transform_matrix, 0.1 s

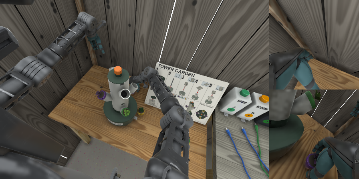R 639 -105 47, 1 0 -100, 17 99 0, 63, tips 15 8 124, 23 87 126, 6 85 126, -10 40 66. L 757 153 259, -11 -33 -94, -73 -62 30, 96, tips 16 17 120, 21 -109 123, 4 -112 123, -12 -112 119. Base. Camera 82 -192 779, 60 8 -79, 20 -98 5
right matrix: -0.986 0.167 0.007 0.639 0.167 0.986 0.001 -0.105 -0.006 0.002 -1.000 0.047; gripper: 0.063; thumb: 0.015 0.008 0.124; index: 0.023 0.087 0.126; middle: 0.006 0.085 0.126; ring: -0.010 0.040 0.066
left matrix: 0.677 -0.727 -0.111 0.757 -0.715 -0.616 -0.330 0.153 0.172 0.303 -0.937 0.259; gripper: 0.096; thumb: 0.016 0.017 0.120; index: 0.021 -0.109 0.123; middle: 0.004 -0.112 0.123; ring: -0.012 -0.112 0.119
base: 0.000 0.000 0.000

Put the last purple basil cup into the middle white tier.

right matrix: -0.986 0.167 0.008 0.638 0.167 0.986 0.002 -0.105 -0.008 0.003 -1.000 0.044; gripper: 0.055; thumb: 0.015 0.011 0.124; index: 0.023 0.083 0.126; middle: 0.006 0.080 0.126
left matrix: 0.677 -0.727 -0.112 0.757 -0.715 -0.616 -0.330 0.153 0.171 0.304 -0.937 0.258; thumb: 0.016 0.018 0.120; index: 0.022 -0.112 0.121; ring: -0.012 -0.113 0.119
